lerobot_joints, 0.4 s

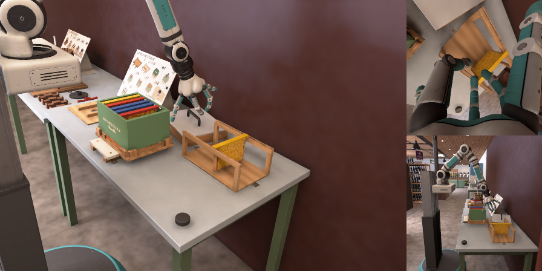R joints 17 41 116 -4 -2 82, 596 -160 230, 40 -12 -91, -10 -99 8, 30, tips 0 -23 147, 110 -35 132, 14 18 147, -13 19 146, -113 -37 129. Torso joints 886. Base. Camera -189 -1037 718, 60 65 -46, 75 -65 6
{"j1.pos": 16.8, "j2.pos": 40.7, "j3.pos": 116.3, "j4.pos": -3.8, "j5.pos": -1.8, "j6.pos": 82.1, "grip.pos": 19, "thumb_x.pos": 0.0, "thumb_y.pos": -22.7, "thumb_z.pos": 147.0, "index_x.pos": 109.7, "index_y.pos": -35.5, "index_z.pos": 132.2, "middle_x.pos": 13.8, "middle_y.pos": 18.4, "middle_z.pos": 146.8, "ring_x.pos": -13.3, "ring_y.pos": 18.6, "ring_z.pos": 146.4, "little_x.pos": -112.6, "little_y.pos": -36.5, "little_z.pos": 129.0, "t1.pos": 886.2, "forward.pos": 0.0, "left.pos": 0.0, "turn_left.pos": 0.0}

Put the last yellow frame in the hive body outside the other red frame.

{"j1.pos": 22.9, "j2.pos": 54.8, "j3.pos": 90.7, "j4.pos": -0.4, "j5.pos": 24.1, "j6.pos": 69.4, "grip.pos": 19, "thumb_x.pos": 0.0, "thumb_y.pos": -22.6, "thumb_z.pos": 147.0, "index_x.pos": 113.2, "index_y.pos": -36.5, "index_z.pos": 128.8, "middle_x.pos": 13.4, "middle_y.pos": 17.9, "middle_z.pos": 146.8, "ring_x.pos": -13.5, "ring_y.pos": 18.6, "ring_z.pos": 146.4, "little_x.pos": -112.2, "little_y.pos": -36.5, "little_z.pos": 129.5, "t1.pos": 886.1, "forward.pos": 0.0, "left.pos": 0.1, "turn_left.pos": 0.0}
